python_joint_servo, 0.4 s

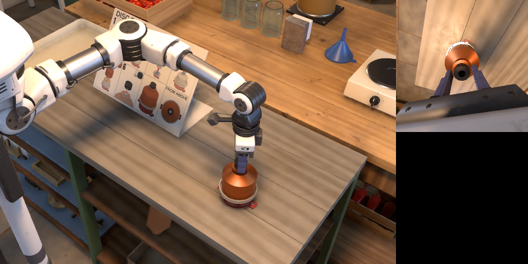R joints 5 96 96 87 84 85 -37, 624 -420 149, 1 1 -100, 81 58 1, 45. Torso joints 689. Base. Camera -152 -868 1087, 58 45 -68, 62 -79 1
arm.servo_j([0.081, 1.678, 1.675, 1.519, 1.463, 1.486, -0.640])
arm.gripper.move(0.045)
torso.move(0.689)
base.move(0.000, 0.000, 0.000)

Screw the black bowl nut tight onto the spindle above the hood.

arm.servo_j([0.085, 1.707, 1.704, 1.517, 1.429, 1.461, -1.497])
